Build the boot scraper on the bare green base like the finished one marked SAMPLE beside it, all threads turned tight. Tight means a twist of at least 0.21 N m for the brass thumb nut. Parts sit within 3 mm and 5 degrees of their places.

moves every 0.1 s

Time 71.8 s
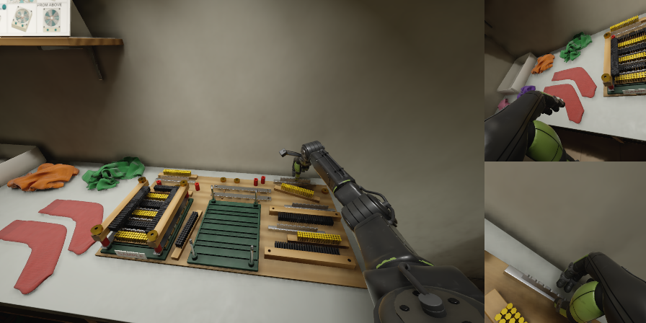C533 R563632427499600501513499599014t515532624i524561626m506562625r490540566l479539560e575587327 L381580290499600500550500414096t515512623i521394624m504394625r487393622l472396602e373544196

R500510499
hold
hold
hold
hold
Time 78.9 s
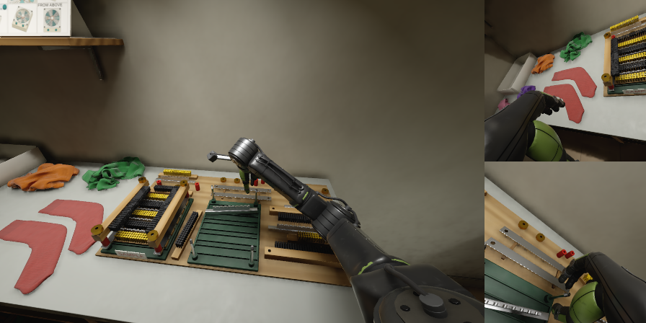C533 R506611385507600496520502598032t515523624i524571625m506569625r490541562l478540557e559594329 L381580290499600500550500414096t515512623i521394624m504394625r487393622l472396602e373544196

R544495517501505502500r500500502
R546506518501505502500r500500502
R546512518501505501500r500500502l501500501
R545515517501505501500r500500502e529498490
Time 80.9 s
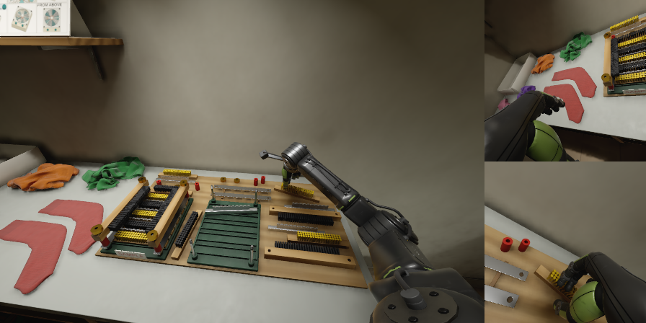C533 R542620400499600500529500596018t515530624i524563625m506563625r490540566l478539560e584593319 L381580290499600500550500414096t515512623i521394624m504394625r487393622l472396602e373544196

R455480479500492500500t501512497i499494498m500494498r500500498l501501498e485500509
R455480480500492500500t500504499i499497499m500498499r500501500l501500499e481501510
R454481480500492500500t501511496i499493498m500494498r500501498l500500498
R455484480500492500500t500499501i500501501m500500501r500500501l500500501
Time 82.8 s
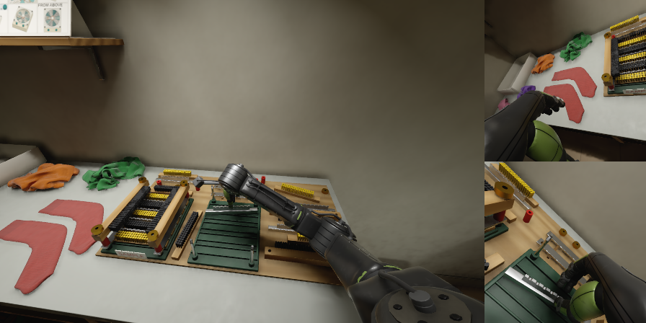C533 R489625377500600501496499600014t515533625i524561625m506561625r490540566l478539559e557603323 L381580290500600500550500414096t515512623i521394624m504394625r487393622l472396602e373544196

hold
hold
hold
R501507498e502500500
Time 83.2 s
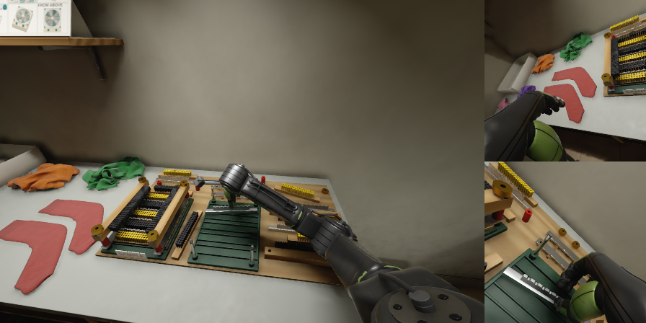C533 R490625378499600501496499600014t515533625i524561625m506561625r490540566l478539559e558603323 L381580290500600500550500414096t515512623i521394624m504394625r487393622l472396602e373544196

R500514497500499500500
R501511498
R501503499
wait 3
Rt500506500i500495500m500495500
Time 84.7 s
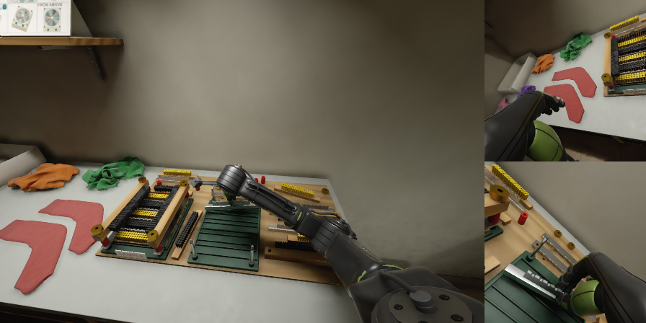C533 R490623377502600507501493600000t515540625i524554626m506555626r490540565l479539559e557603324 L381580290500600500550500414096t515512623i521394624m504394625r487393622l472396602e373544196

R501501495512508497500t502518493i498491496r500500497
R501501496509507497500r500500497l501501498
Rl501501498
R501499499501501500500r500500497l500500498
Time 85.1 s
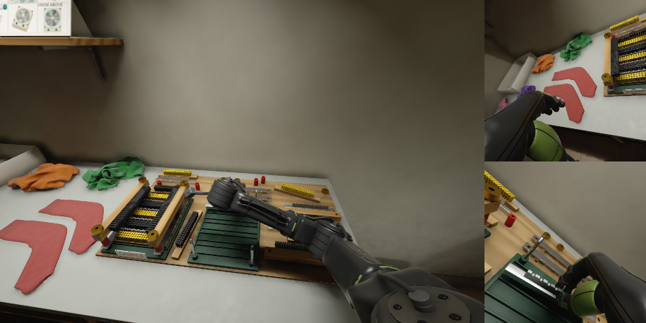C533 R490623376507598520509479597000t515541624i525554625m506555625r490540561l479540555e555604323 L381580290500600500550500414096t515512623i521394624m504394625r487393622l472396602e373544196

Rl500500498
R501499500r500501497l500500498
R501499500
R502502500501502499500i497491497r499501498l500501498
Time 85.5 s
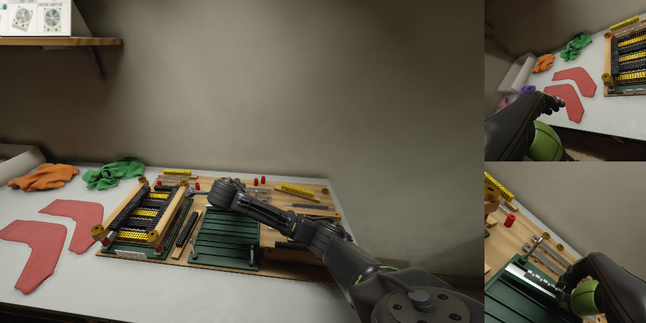C533 R490623376507598520510479597000t515541624i525554625m506555625r490541558l479540553e555605322 L381580290500600500550500414096t515512623i521394624m504394625r487393622l472396602e373544196

R503505500502504499500
R502509500502504499500
R501510500r500501499l500501499
R501508499501501500500
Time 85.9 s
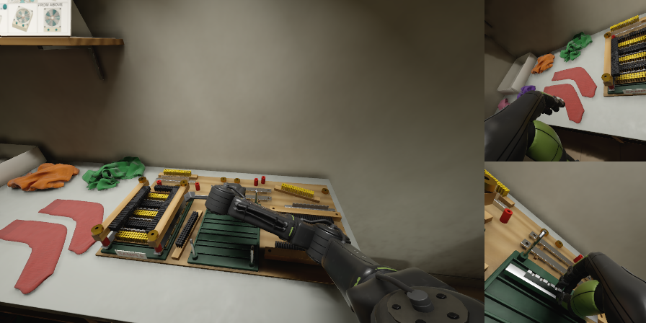C533 R490628376509597522514477596000t515541624i524554626m506555625r490542557l478541551e554606321 L381580290500600500550500414096t515512623i521394624m504394625r487393622l472396602e373544196

R501506499
R499503498
R497500497
R498501498498500503500
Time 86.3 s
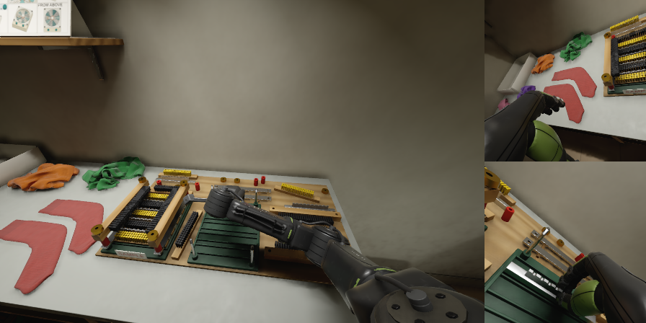C533 R489629376508597522515477596000t514541624i524554626m506555625r490542556l478542551e554607321 L381580290499600500550500414096t515512623i521394624m504394625r487393622l472396602e373544196

R501503501496499505500
R502504503492499505500
R501503505489500503500
R501504504490500501500
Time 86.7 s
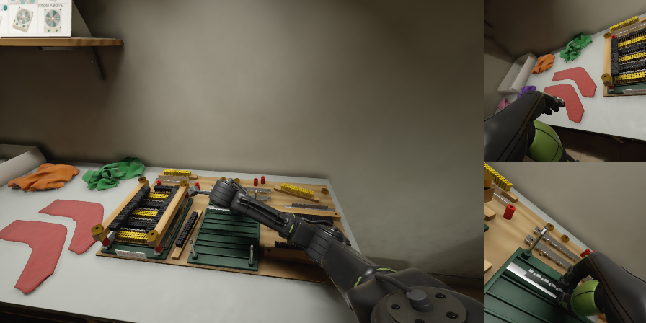C533 R490630377503599510516489598000t514541624i524554626m506555625r490542556l478542551e554607321 L381580290499600500550500414096t515512623i521394624m504394625r487393622l472396602e373544196

R501506502493499501500
hold
R501506499498500500500
hold
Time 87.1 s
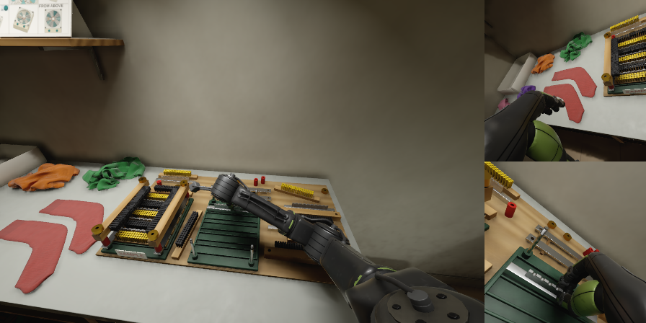C533 R490630378502600507516493599000t514541624i524554626m506555625r490542556l478542551e553606322 L381580291500600500550500414096t515512623i521394624m504394625r487393622l472396602e373544197

hold
R500501499e501497502
R500496499
R501492499
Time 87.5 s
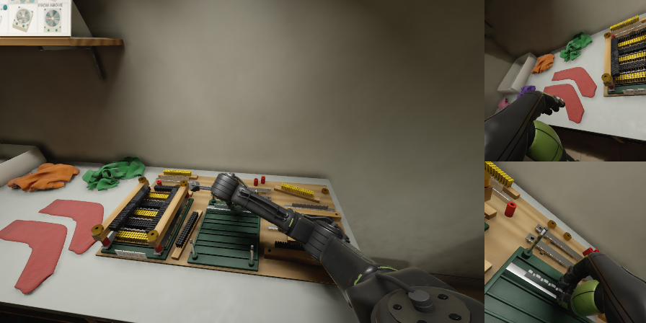C533 R490629377502600506516494599000t514541624i524554626m506555625r490542556l478542551e554605322 L381580290500600500550500414096t515512623i521394624m504394625r487393622l472396602e373544196

R501488499
R501491499
hold
hold
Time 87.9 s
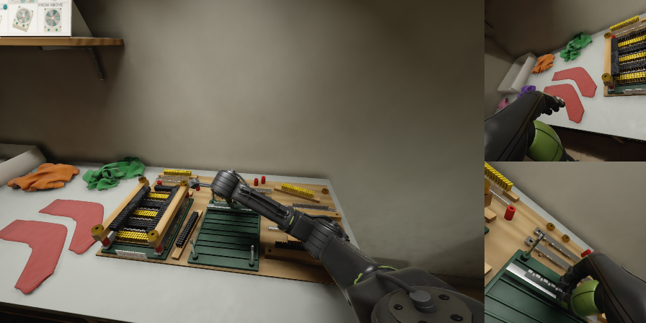C533 R490627377502600506515494599000t515541624i524554626m506555625r490542556l478542551e554604323 L381580290500600500550500414096t515512623i521394624m504394625r487393622l472396602e373544196

R501499499t504518493i498490496m500492496r500501499
hold
R501499498504499498500
R501499496509499497500
R501500495510499496500
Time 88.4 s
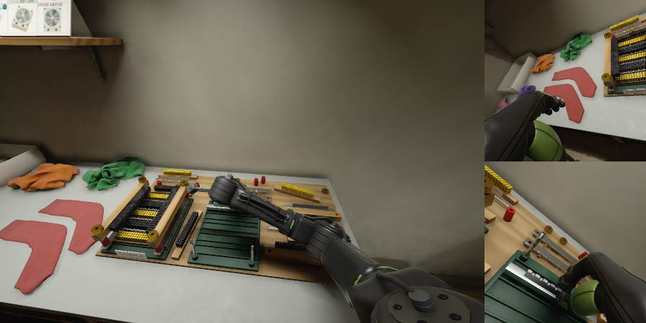C533 R490627376505599514514485598000t515541624i524554626m507555625r490543556l478542551e554605322 L381580290500600500550500414096t515512623i521394624m504394625r487393622l472396602e373544196

R502503496509499496500
R502504498506499498500
R501504499
R498503498
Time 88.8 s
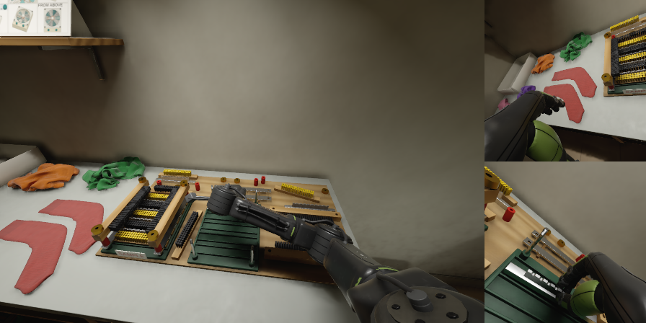C533 R490629376508597521512478597000t515541624i524554626m507555625r490543556l478542551e556606321 L381580290500600500550500414096t515512623i521394624m504394625r487393622l472396602e373544196

R496501497
R499501498498500503500
R501503500496500506500
R501504503492500505500
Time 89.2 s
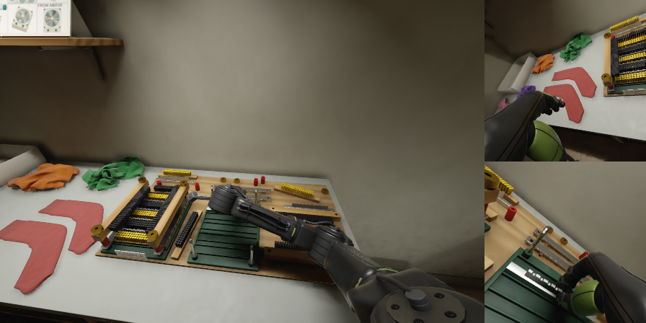C533 R490630376503599517514483598000t515541624i524554626m507555625r490543556l478542551e556607321 L381580290499600500550500414096t515512623i521394624m504394625r487393622l472396602e373544196

R501503505489499503500
R501501504490499502500
R500501502494500501500
R500500501497500501500
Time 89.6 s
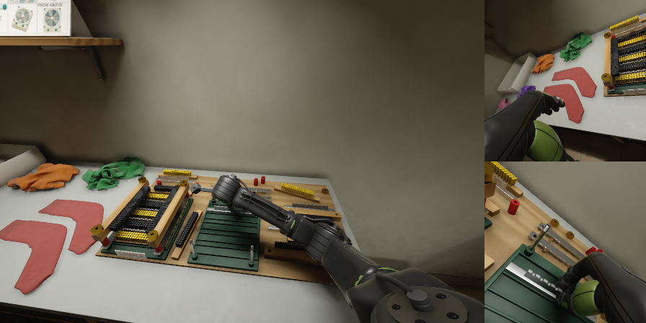C533 R490632377501600504514495599000t515541624i524554626m507555625r490543556l478542551e555606321 L381580290499600500550500414096t515512623i521394624m504394625r487393622l472396602e373544196

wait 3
Rt502509497i499495498m499496498
Rt501500500i500499500m500499500
Rt500498500i500502500m500502500
R501497499t500496500i500504500m500504500
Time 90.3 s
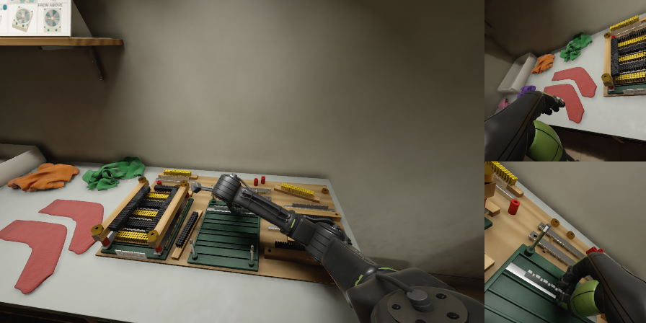C533 R490631377501600504513496599002t515538625i524555626m507556625r490543556l478542551e555606322 L381580290499600500550500414096t515512623i521394624m504394625r487393622l472396602e373544196

R508488502500501500500t500490499i501511499m500511499r500499502l500499501
R518476507500502500500t500485499i499515499m500515500r500498506l501497503
R525467510500503500500t500488500i499511500m500510501r500499504l501498505e513484510
R528463510499503500500r500497504
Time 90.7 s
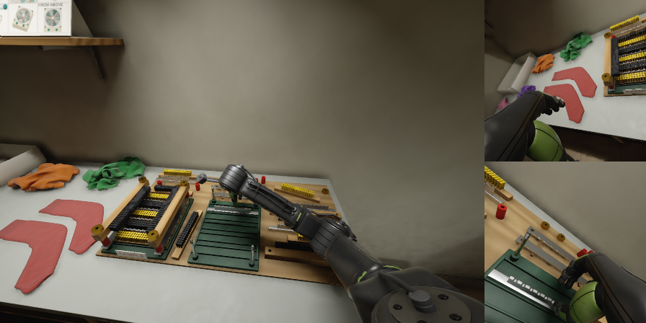C533 R496623380501600504516496599029t515526624i524569625m507570625r490541560l479539554e558602324 L381580290500600500550500414096t515512623i521394624m504394625r487393622l472396602e373544196

R531462512499503500500m499500500r500499505l500500502
R533466513499503500500l500501503
R538481515499504501500r500501504
R543497517499505501500l500500503
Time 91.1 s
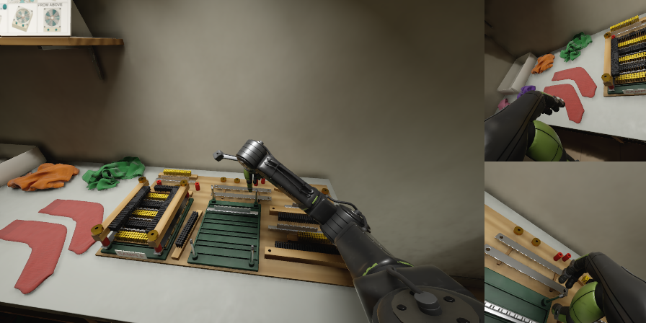C533 R511609386500600503521497598031t515523624i524570626m506569625r490540565l478540558e566595326 L381580290500600500550500414096t515512623i521394624m504394625r487393622l472396602e373544196

R546507519500505500500
R544512519500505500500
R543515518500505500500e525496491
R542516517500505500500e523495491
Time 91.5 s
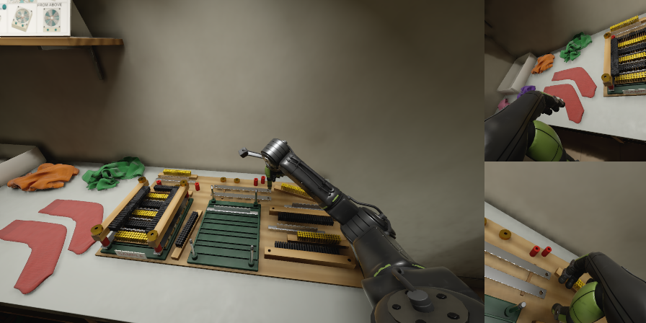C533 R530615395500600502529498596031t515523624i524570626m506569625r490540566l478539559e577594323 L381580290499600500550500414096t515512623i521394624m504394625r487393622l472396602e373544196

R543517517500505500500
R542517517500505501500
R543517517500505500500
R541516516499505500500
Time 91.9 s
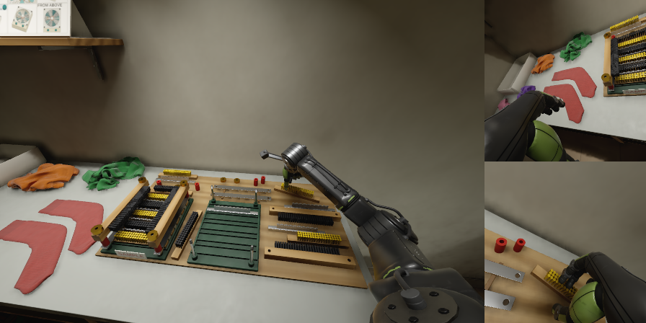C533 R549623403500600501536499593031t515523624i524570626m506569625r490540566l478539559e585592319 L381580290499600500550500414096t515512623i521394624m504394625r487393622l472396602e373544196

R535514514499504500500
R526510511500503500500
R515504505
R504500500
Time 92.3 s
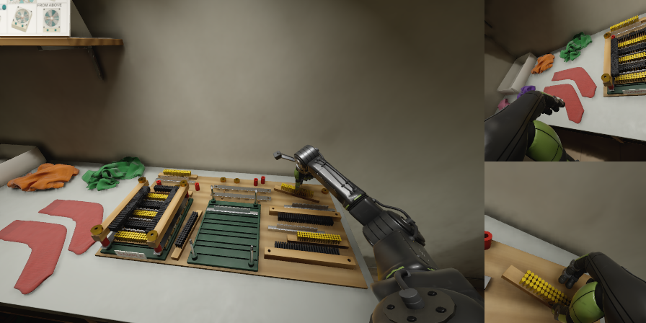C533 R560628408500600499540501592031t515523624i524570626m506569625r490540566l478539559e587592318 L381580290499600500550500414096t515512623i521394624m504394625r487393622l472396602e373544196

R500499498501500500500
hold
hold
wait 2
R499498499
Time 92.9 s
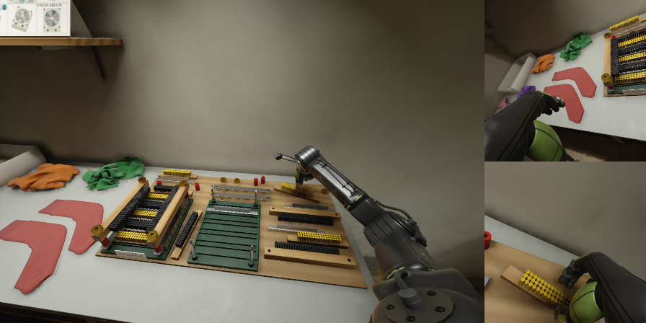C533 R561628408500600500540500592031t515523624i524570626m506569625r490540566l478539559e587592318 L381580290499600500550500414096t515512623i521394624m504394625r487393622l472396602e373544196

R498498499
hold
hold
hold
R501504499
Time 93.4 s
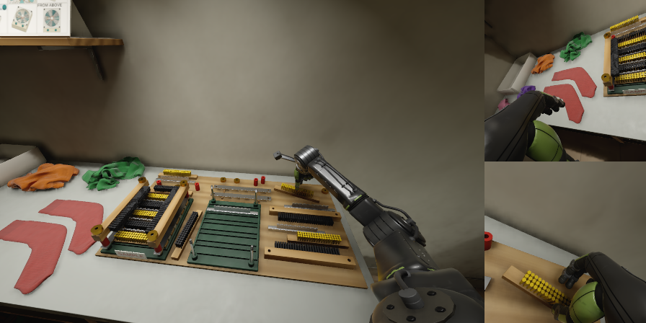C533 R560628408500600500540500592031t515523624i524570626m506569625r490540566l478539559e587592318 L381580290499600500550500414096t515512623i521394624m504394625r487393622l472396602e373544196

R502509500
R501510500500501500500
R500508499
R500505499
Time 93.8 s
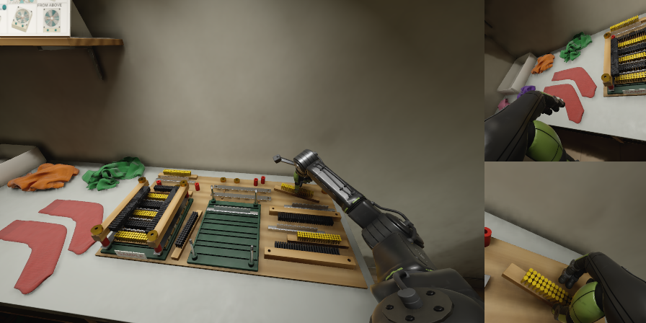C533 R560632408499600500541500591031t515523624i524570626m506569625r490540566l478539559e586593317 L381580290499600500550500414096t515512623i521394624m504394625r487393622l472396602e373544196

hold
hold
hold
Rt500506500i500495500m500495500
hold
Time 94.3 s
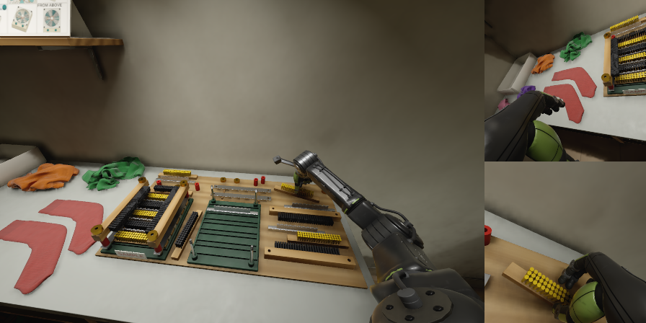C533 R560633408500600500541500591029t515524625i524569626m506569625r490540566l478539559e586594317 L381580290499600500550500414096t515512623i521394624m504394625r487393622l472396602e373544196

Ri500494500m500495500
Rt500505500i500494500m500495500
Rt500505500i500494500m500495500
Rt500500499i500499500m500498500
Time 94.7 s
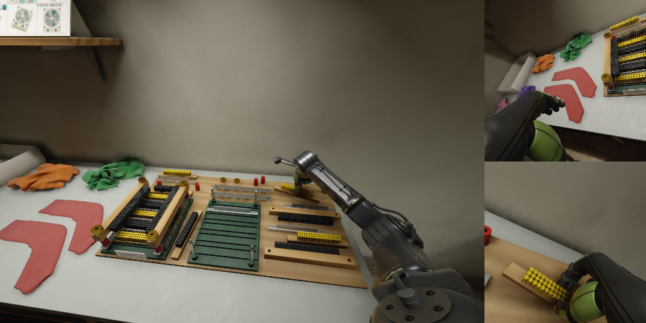C533 R560633408499600500541500591018t515529625i524562626m506562626r490540566l478539559e586594317 L381580290499600500550500414096t515512623i521394624m504394625r487393622l472396602e373544196

Rt501506498i500497499m500499499r500500499
Rt501512497i499495498m500497498r500500497l501500498
Rt502516495i499493497m500494497
Rt501514496r500500497l501501497
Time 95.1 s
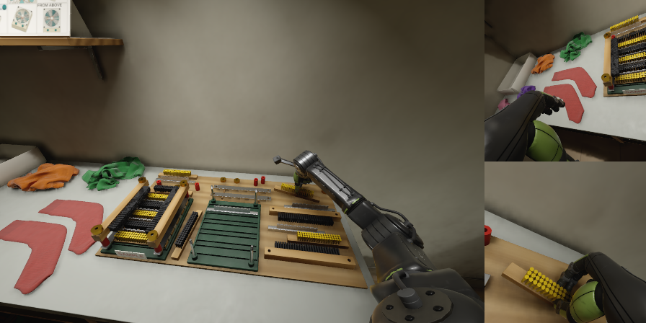C533 R560633408500600500541500591016t515531624i524562625m506562625r490540564l479539557e586594317 L381580290499600500550500414096t515512623i521394624m504394625r487393622l472396602e373544196

R500490498t501514496i499492498m500493498r500500497
R498475498l500500498
R489465495501498499500m499493497r500500497l500500498
R475464489501496499500
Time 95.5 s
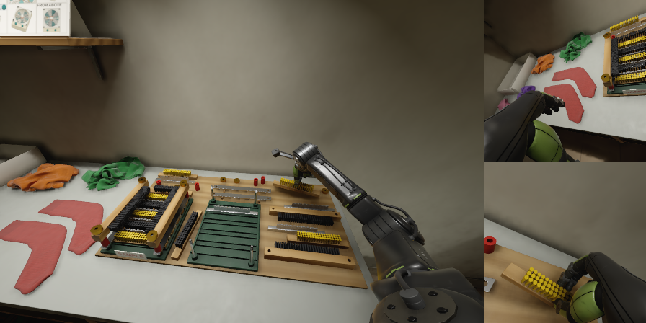C533 R557622407500600501539499592016t515531624i524562626m506562625r490540560l479540555e586591318 L381580290499600500550500414096t515512623i521394624m504394625r487393622l472396602e373544196

R465468486501496499500r500500497l500501498e492494509
R459472484501495498500
R457473483501495498500r500501498l500501498
R458474483501495499500
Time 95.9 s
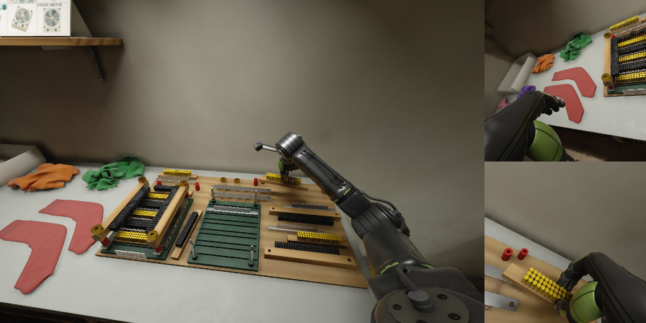C533 R539610400503600503532496595016t515531624i524562626m506562625r491541558l478541552e581590323 L381580290499600500550500414096t515512623i521394624m504394625r487393622l472396602e373544196

R458474484501494499500
R457475483501494499500t502514496r499501499l500501499
R457478483502495499500
R455482482502494499500
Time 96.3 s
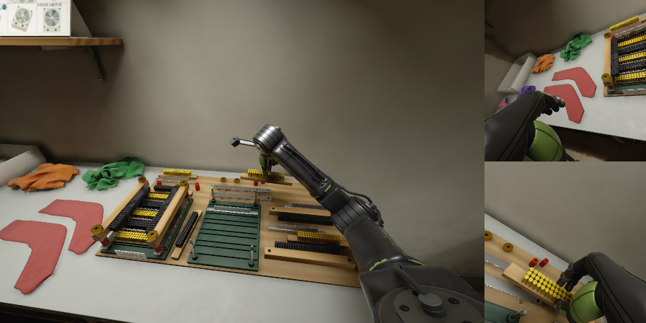C533 R520600393504600506524493597016t515531624i524562626m506562625r490542557l478542551e570590328 L381580290499600500550500414096t515512623i521394624m504394625r487393622l472396602e373544196

R454487482501494499500r500501499
R453492482501494499500
R453497482502494499500
R454500482502494499500e470501504
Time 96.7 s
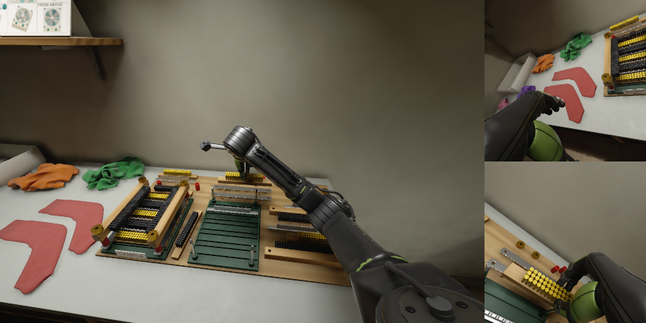C533 R499598385505599509514490598016t515531624i524562626m506562625r490543556l478542551e556590331 L381580290499600500550500414096t515512623i521394624m504394625r487393622l472396602e373544196

R463512485501495499500e478505500
R480532492e493515493
R494542497500499500500
R500538499
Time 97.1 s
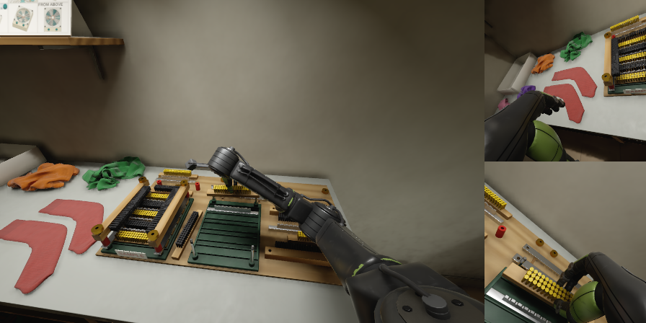C533 R491612382506599510511490599016t515531624i524562626m506562625r490543556l478542551e551595329 L381580290500600500550500414096t515512623i521394624m504394625r487393622l472396602e373544196

R502525499
R501510499
hold
hold
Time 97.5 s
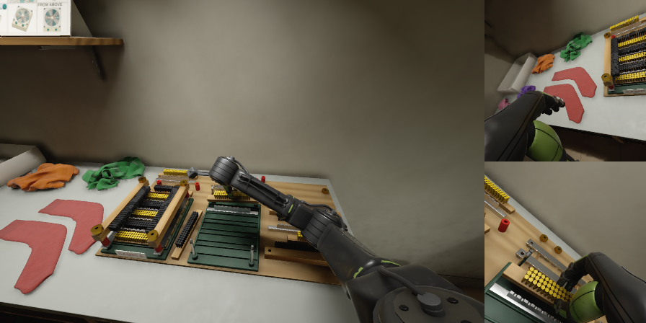C533 R490617382506599510511490599016t515531624i524562626m506562625r490543556l478542551e552598327 L381580290500600500550500414096t515512623i521394624m504394625r487393622l472396602e373544196

hold
hold
R502499500
R503498500
hold
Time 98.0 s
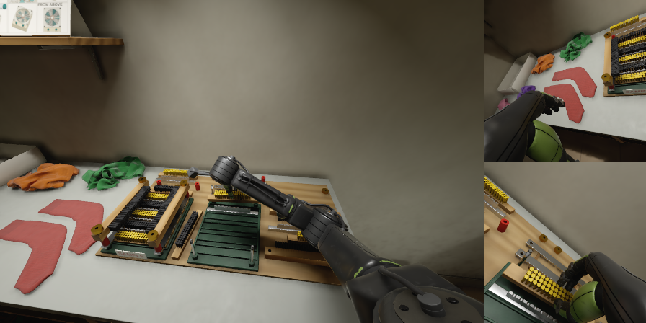C533 R491616382506599510511490599016t515531624i524562626m506562625r490543556l478542551e553598327 L381580290500600500550500414096t515512623i521394624m504394625r487393622l472396602e373544196

R502499500501500500500
R501499500
hold
R501500499
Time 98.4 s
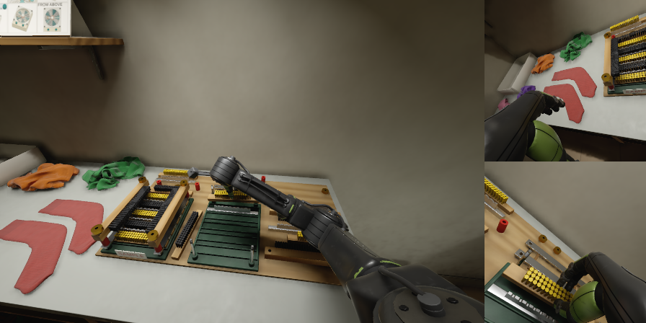C533 R491616382506599510511489599016t515531624i524562626m506562625r490543556l478542551e553598327 L381580290500600500550500414096t515512623i521394624m504394625r487393622l472396602e373544196

R502507499500500502500t501514496i498491497m500494498
R502515500501499503500
R502518500
R502517500
